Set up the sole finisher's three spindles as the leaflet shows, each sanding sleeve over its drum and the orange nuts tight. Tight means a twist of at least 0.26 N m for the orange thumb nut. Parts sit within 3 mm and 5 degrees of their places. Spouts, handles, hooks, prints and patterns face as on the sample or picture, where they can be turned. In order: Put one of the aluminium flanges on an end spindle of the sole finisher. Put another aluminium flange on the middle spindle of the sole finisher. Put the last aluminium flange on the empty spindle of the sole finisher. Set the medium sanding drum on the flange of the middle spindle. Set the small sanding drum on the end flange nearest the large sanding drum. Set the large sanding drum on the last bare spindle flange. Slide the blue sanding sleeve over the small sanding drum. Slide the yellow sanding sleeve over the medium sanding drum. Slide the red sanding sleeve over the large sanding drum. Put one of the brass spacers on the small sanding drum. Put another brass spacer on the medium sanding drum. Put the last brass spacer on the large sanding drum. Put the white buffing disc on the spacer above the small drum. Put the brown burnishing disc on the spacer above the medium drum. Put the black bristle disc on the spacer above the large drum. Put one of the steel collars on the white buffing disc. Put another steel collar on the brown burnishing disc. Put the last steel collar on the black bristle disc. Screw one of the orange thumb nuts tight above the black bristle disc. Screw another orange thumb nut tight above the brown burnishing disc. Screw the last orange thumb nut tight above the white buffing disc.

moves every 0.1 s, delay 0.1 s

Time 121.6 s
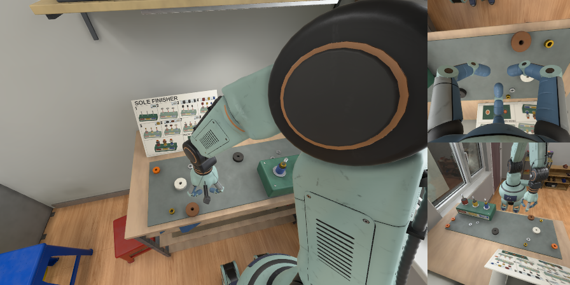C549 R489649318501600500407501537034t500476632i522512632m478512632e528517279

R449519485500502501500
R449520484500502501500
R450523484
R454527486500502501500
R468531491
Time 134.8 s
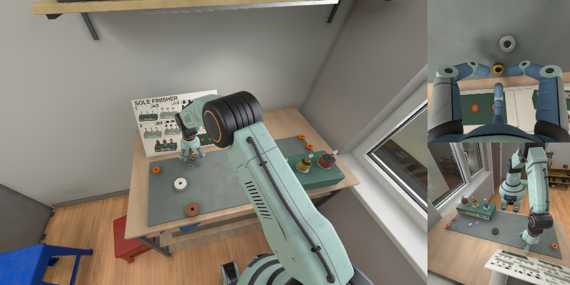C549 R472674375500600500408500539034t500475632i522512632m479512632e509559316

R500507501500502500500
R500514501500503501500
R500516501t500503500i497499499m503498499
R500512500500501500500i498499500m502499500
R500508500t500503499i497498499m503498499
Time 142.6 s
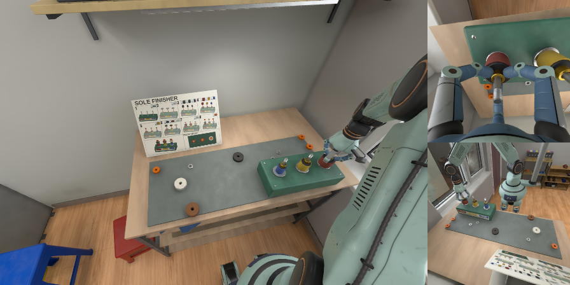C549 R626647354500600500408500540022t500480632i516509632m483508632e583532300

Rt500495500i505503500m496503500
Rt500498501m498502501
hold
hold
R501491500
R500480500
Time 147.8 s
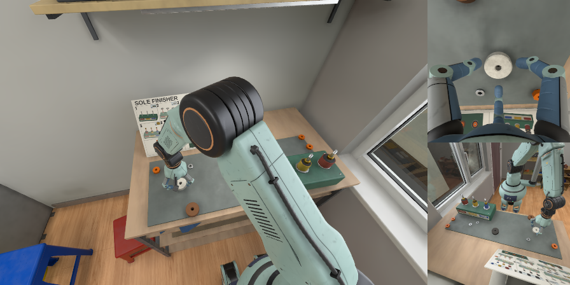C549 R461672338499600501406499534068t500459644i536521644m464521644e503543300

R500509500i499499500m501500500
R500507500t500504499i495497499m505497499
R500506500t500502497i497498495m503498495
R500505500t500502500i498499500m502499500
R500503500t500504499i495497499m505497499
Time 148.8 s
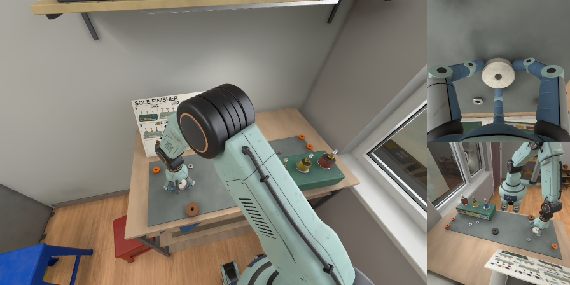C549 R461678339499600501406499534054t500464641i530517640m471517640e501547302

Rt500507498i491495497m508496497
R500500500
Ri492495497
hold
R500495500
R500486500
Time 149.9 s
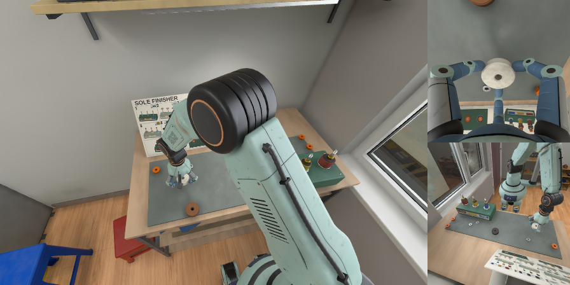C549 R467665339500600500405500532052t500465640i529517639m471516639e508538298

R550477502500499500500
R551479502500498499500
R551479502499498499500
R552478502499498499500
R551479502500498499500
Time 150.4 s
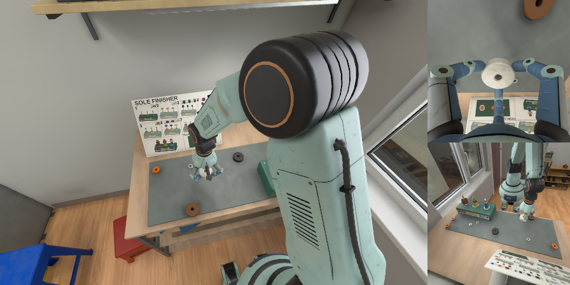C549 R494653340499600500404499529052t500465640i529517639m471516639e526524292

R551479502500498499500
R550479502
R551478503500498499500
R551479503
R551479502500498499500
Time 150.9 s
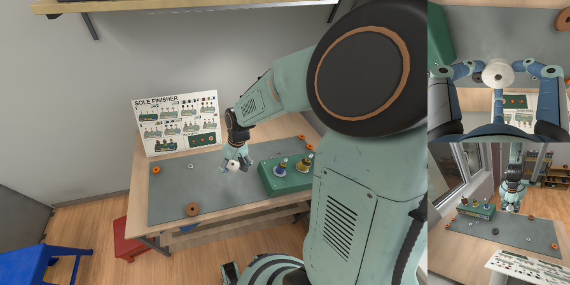C549 R521641341499600500403499526052t500465640i529517639m471516639e540516284

R551479503
R552478503500498499500
R551479503
R550480503500498499500
R551480503
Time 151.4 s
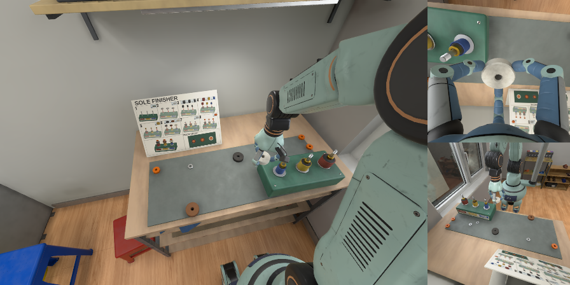C549 R550629343499600500403499523052t500465640i529517639m471516639e549512275

R546486503500498499500
R537497503
R523507502499499499500
R510512501
R502511501
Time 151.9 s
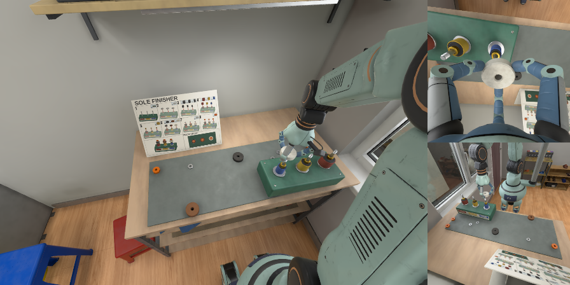C549 R571625344500600500402500520052t500465640i529517639m471516639e554512275

R500508500t500508497i493494497m507496498
R500504500
hold
hold
hold
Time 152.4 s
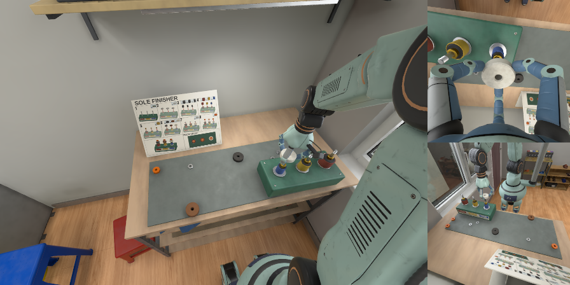C549 R572629344500600500402500520052t500465640i529517639m471517639e554513278

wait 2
R500504500
R501507501
R501509501
R501510500
R500512499
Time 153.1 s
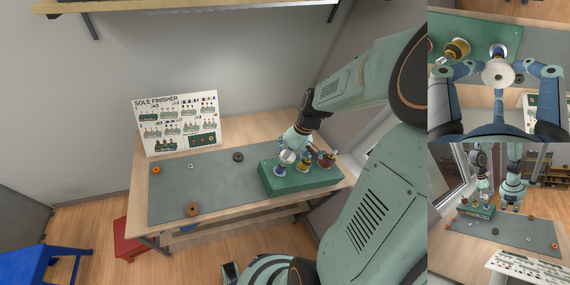C549 R572631344500600500402500520052t500465640i529517639m471517639e555513279

R500514500
R500516500
R500517500
R500513500
R500510500t500506498i494496498m505496498
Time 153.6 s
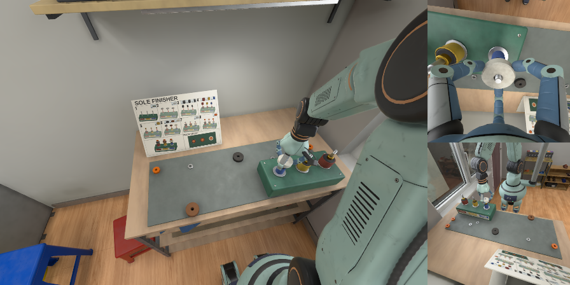C549 R572639344500600500402500520052t500465640i529517639m471517639e556516284

Rt500502499i498499499m502499499
Rt500499501i501500501m499501501
Rt500497504i502501505m497502505
Rt500497504i502501505
hold
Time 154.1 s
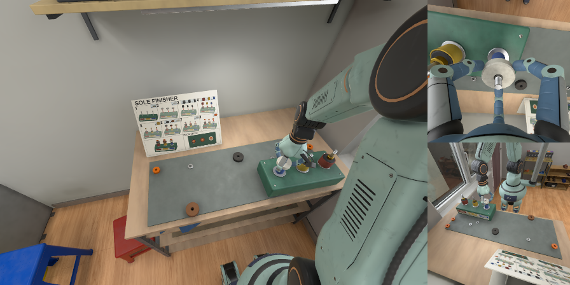C549 R572642344500600500402500520056t500463641i531518641m470518641e556516286

Rt500498502i501501501m499501501
Rt500498500i502502499m497501500
Rt500498500i503502500m497502500
Rt500498499i503502500m497502500
Rm498501500
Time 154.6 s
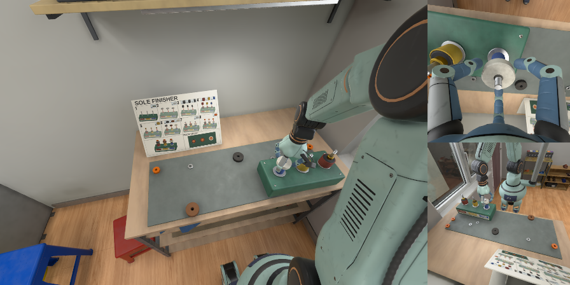C549 R572642344500600500402500520063t500460644i534519644m466519644e556516286

hold
hold
R500491500
R500480500
R499469499
R495463498
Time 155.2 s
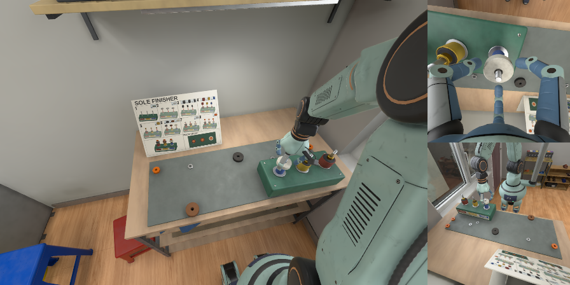C549 R572636344500600500402500520067t500458644i535521644m465520644e556515283

R481467494500501500500
R466477488
R457495484
R453511483500501501500
R452518483
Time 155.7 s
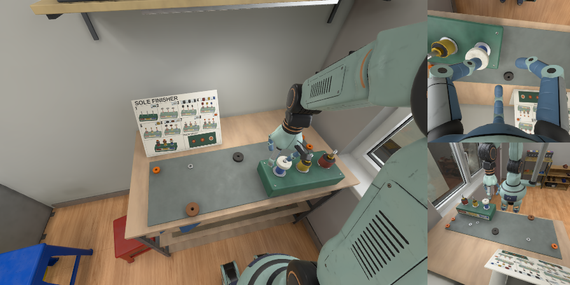C549 R556625339501600500402501521067t500458644i535521644m465520644e551510270

R452519483500501501500
R451520482
R452520482
R452520482500501501500
R452519482
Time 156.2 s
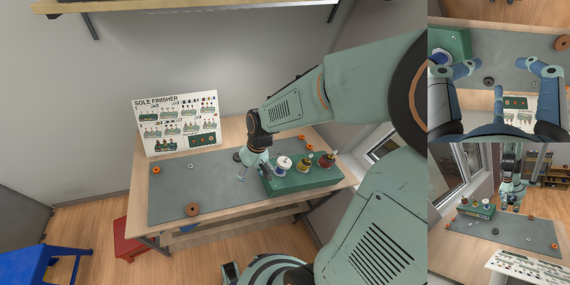C549 R530635329501600501403500522067t500458644i535521644m465520644e546510270

R451520482499501501500
R451520483
R451520483500501501500
R451520483500501501500
R451520482
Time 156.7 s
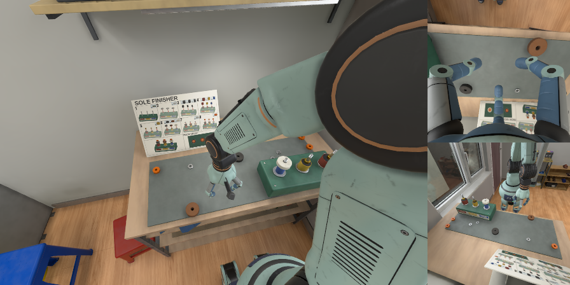C549 R504646319501600500403501524067t500458644i535521644m465520644e536513276

R452521482500501501500
R453524483500501501500
R457528484
R471531490500501501500
R485532495
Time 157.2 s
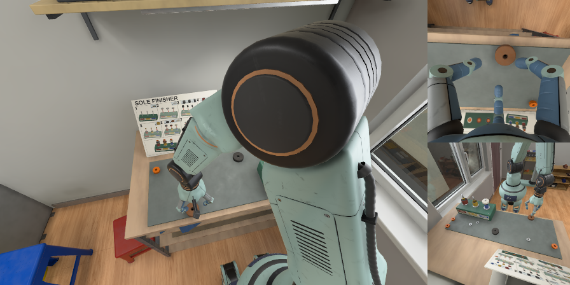C549 R480659310501600500403501526067t500458644i535521644m465520644e519521282

R495527499
R499520500
R500510500
R500503500
hold
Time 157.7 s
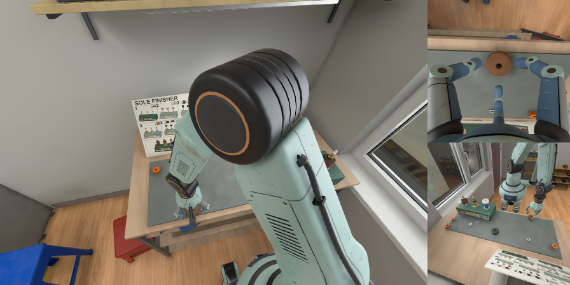C549 R477669309500600500403500526067t500458644i535521644m465520644e510529287

R500500500
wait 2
R499504500499502500500
R499509500499503499500
R499513501500502499500
R499514500
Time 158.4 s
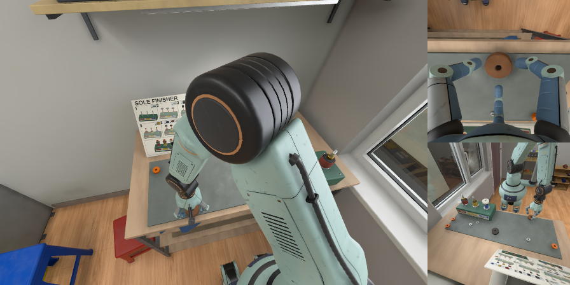C549 R477672309501600500404501529067t500458644i535521644m465520644e508530289

R500512500
R500509500
R500507500t500504499i496497499m505497499
R501507500t500503497i497498495m503498495
R500505500t500502500i498499500m502499500
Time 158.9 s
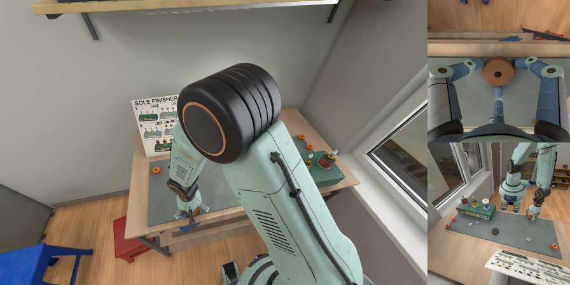C549 R477677309501600500404501529063t500460643i534520644m466519643e505534291

R500503500t500504499i495498499m504498499
Rt500501498i501501500m499501500
Rt500504498i496498498m504498498
R500501500500500500500t500506497i491495496m508495496
Rt500508497i489493495m511494495
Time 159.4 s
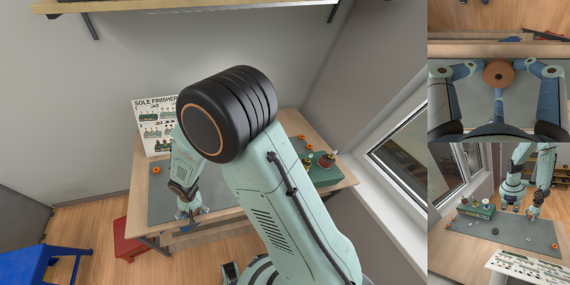C549 R477678309500600500404500529056t500464641i531518641m469518641e504535292

Rm509495496
Ri492495497
hold
Ri492496497
hold
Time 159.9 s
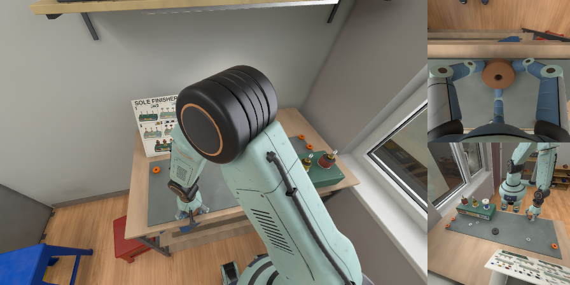C549 R477678309500600500404500529052t500465640i529516640m471517640e504535292

hold
R501491500
R502481501
R508472503500501500500
R517468505
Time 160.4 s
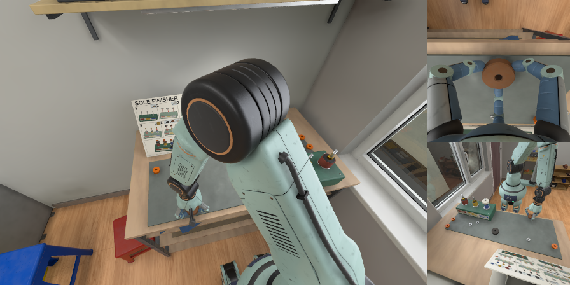C549 R478673309500600500404500529052t500465640i529517640m471517640e507532290

R529467509500502500500
R538471512500502500500
R544474514500502500500
R545476515500502500500
R546477515500502500500
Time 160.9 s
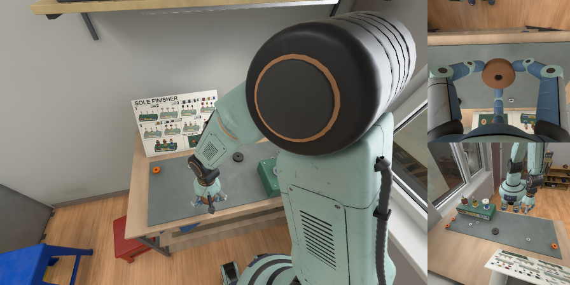C549 R496657315499600500405499532052t500465640i529517640m471517640e524520284

R546477515500502499500
R546477515500502499500
R545477515500502499500
R547477516500502499500
R546477516500502499500m507495497
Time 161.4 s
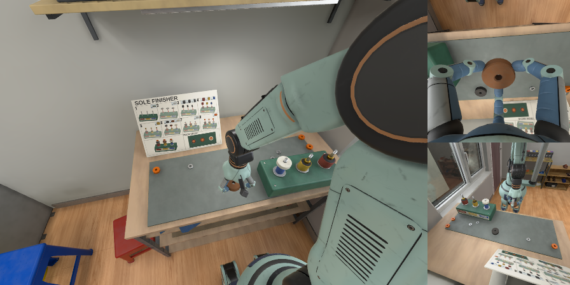C549 R521644324499600500407499536052t500465640i529517640m471517640e540513276

R545477516500502499500
R546477516500502499500
R547477516
R547477516500502499500
R546477516
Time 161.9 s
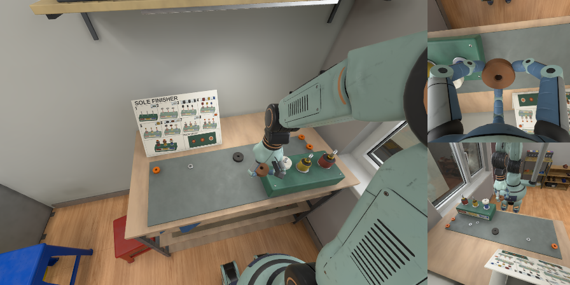C549 R546631332499600500408499539052t500465640i529517640m471516640e548510269

R546478516500502499500
R547482516500502499500
R550485517500502499500
R551490518500502499500
R550495518500502499500
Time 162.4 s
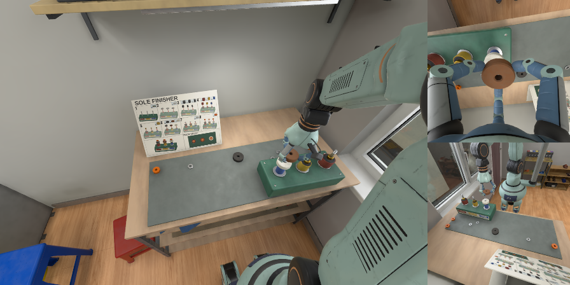C549 R572621340499600500409499542052t500465640i529517640m471516639e553510270

R551499517500502499500
R549503516500502499500
R539510513501502499500
R527516509
R514517505500501499500
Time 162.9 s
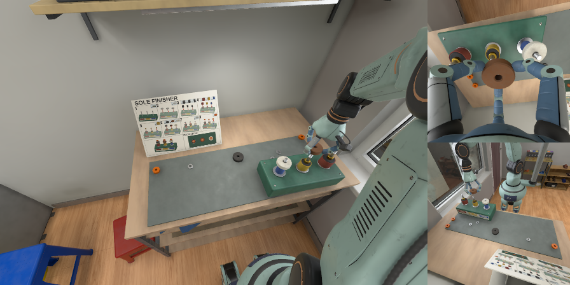C549 R596623348499600500411499545052t500465640i529517640m471516639e562515281

R505515502
R500510501
R499505500
hold
R500501500
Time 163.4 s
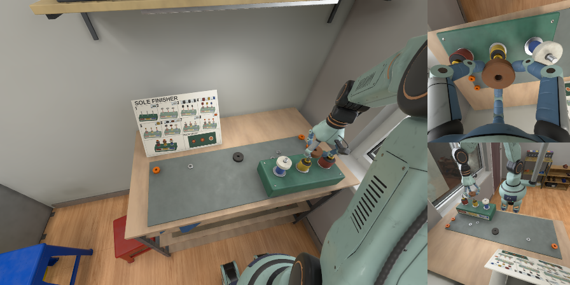C549 R599629349500600500411500546052t500465640i529517640m471516639e565517286

hold
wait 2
R500503499t500507498i493495498
R500507499
R500509500
R500509500
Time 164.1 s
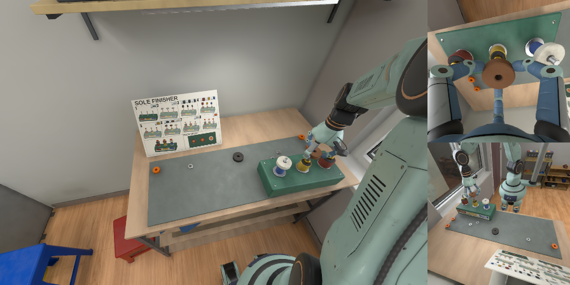C549 R599631349500600500411500546052t500465640i529517640m471516639e565518287

R500511500
R500514500
R500517500
R500517500
R500513500
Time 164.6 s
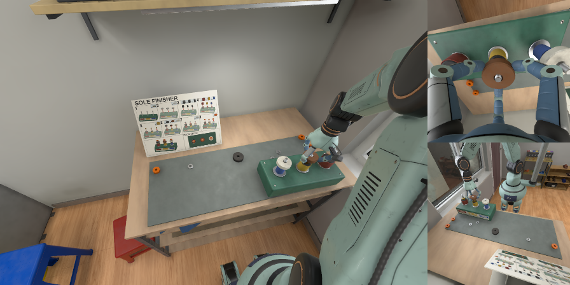C549 R599638349500600500411500546052t500465640i529516640m471516639e567520290

R500509500t500506498i494496498m506497498
R500505500t500502500i498499500m502499500
Rt500499501i501501501m499500501
Rt500498503i503502504m497501504
Rt500498503i502501504m498501504
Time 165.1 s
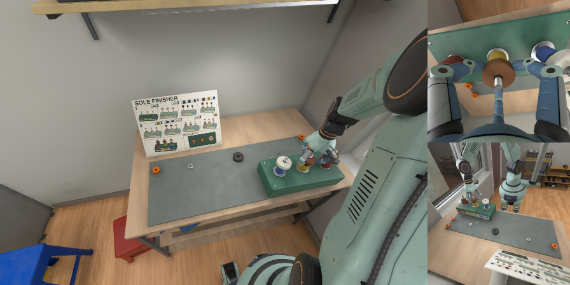C549 R599642349500600500411500546054t500464641i530517641m470517640e568521292

hold
Rt500497502m499501501
Rt500497501i502501500m498502500
Rt500497500i503502499m497502500
Ri503502500m497502500
Rt500499500
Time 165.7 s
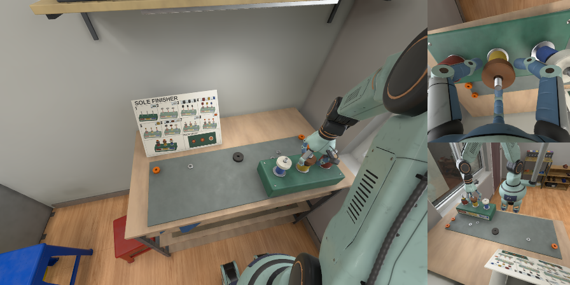C549 R599642349500600500411500546063t500460644i534519644m466519644e568521292

Rt500499500i502501500
Ri501501500m499501500
R500498500
R500490500
R500481500
R499470500
R496464501500499500500
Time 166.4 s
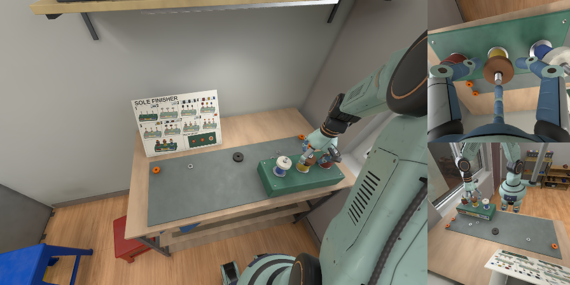C549 R599638349500600500411500546067t500458644i536521644m464521644e567520290

R483469507
R468481514500499500500
R459500518500499500500
R456516519500499500500
R456524519
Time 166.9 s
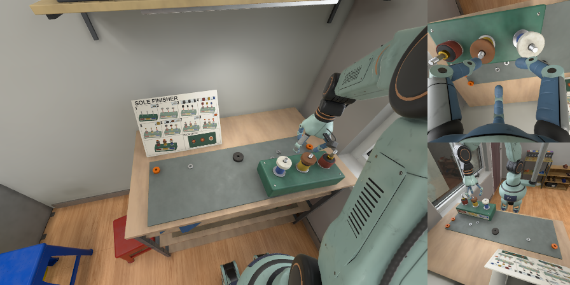C549 R587626354500600500410500545067t500458644i536521644m464521644e560517286

R456525518500499501500
R456525518500498501500
R455525519
R456525519
R456525519501499500500
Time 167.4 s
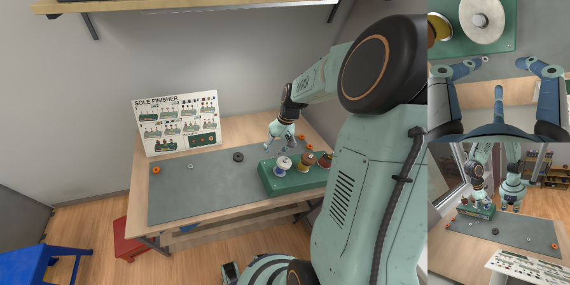C549 R563639364500600499409500543067t500458644i536521644m464521644e554523297

R456525519
R457526518500499501500
R459529517500499501500
R463531516
R475533511501499500500
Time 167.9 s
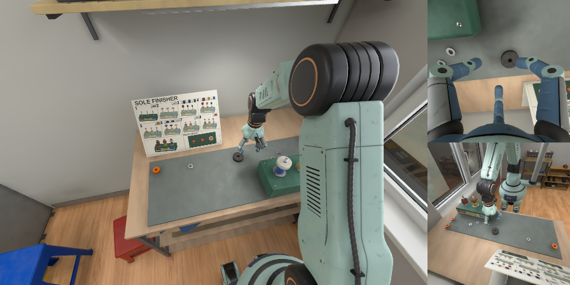C549 R539653374500600499409501541067t500458644i536521644m464521644e544533309

R488532505
R497526501500499501500
R499519500
R500509500
R500502500501500500500
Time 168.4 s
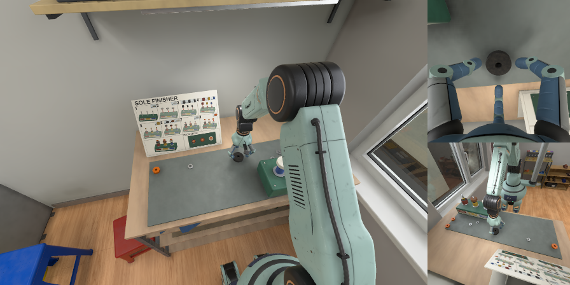C549 R532669377500600499408500540067t500458644i536521644m464521644e540544317

hold
hold
hold
R500505500500498500500
R500509500500497500500
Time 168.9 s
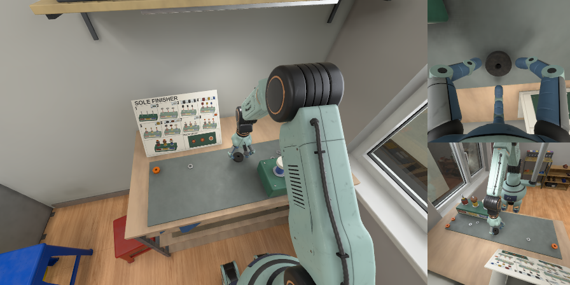C549 R532669377500600500408500540067t500458644i536521644m464521644e540544317

R500513501
R500514501
R500512500
R500509500m501499500
R500507500t500504499i495497499m505497499
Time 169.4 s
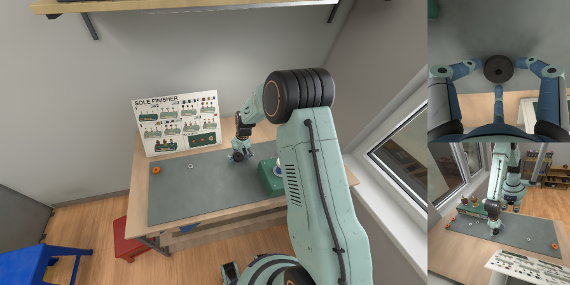C549 R532675377500600500407500537067t500458644i536521644m464521644e540548320

R500506500t500503497i497498495m503498496
R500504500t500502500i498499500m502499500
R500503500t500504499i495497499m505497499
Rt500501498i501501500m499501500
R500502500t500504498i496498498m504498498
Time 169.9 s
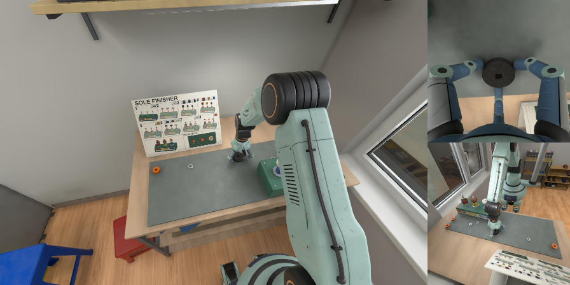C549 R532678377500600500407500537060t500462643i532519642m468519642e540549321

Rt500506497i492496496m507496496
Rt500508498i489494496m510494496
Ri491495496
Rt500507498
Rt500507497m508496497
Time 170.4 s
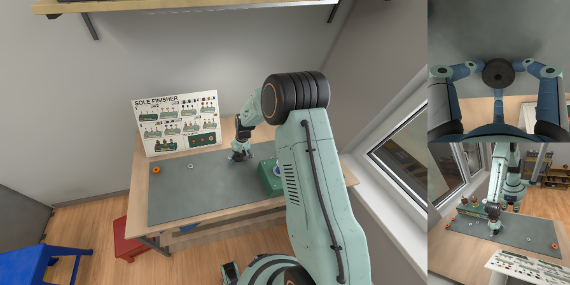C549 R532678377500600500407500537052t500465641i529517640m471516640e540549321

Ri493496497
hold
R500498500
R500491500
R502482500
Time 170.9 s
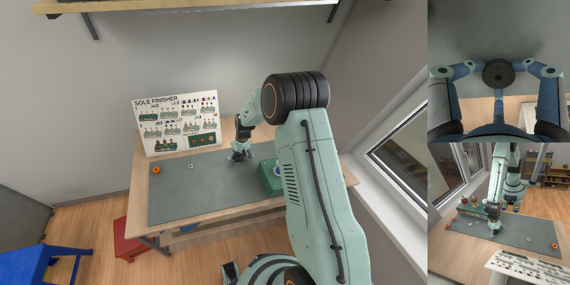C549 R532678377500600500407500537052t500465640i529517640m471517640e540549321

R507473498
R514467496500501500500
R525465493
R535467492500501500500
R540470490499501500500
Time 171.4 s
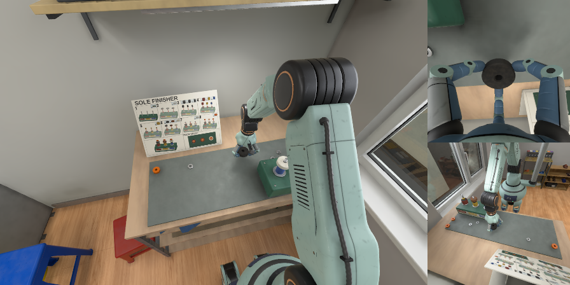C549 R538664376500600501408500538052t500465640i529517640m471517640e544539314

R541472490499501500500
R542472490500501500500
R542473489500502499500
R542472489
R541473490499501500500
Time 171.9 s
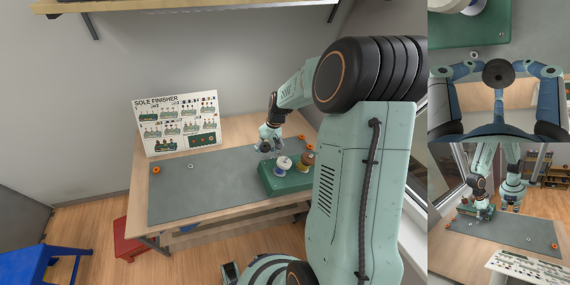C549 R561648370500600501409499540052t500465640i529517640m471517640e554529304

R542472490
R542473490500501499500
R543472490500502499500
R543472490
R542475490m508494496
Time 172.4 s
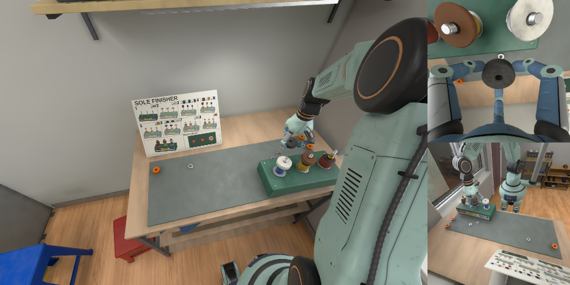C549 R584632365500600501409500542052t500465640i529517640m471517640e562522295

R543477489500501500500
R546481489
R548486488499501499500
R549494488499502499500
R548500489
